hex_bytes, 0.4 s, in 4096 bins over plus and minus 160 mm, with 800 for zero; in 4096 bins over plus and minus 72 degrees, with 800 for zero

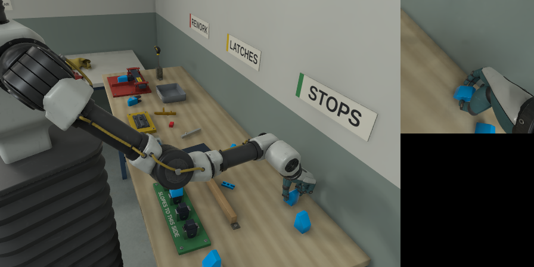R 314 676 736, 0 100 0, 83 0 55, 39, tips 15 21 124, 24 75 125, 6 76 124, -10 40 65, -21 39 59. Base. Camera 710, 1 52 85, 100 -2 0

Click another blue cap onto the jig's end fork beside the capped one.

8007FE82B800800800A0D7FF81C8068007BE8048007CB8057FE7FA80E7FC7F37FF800800800
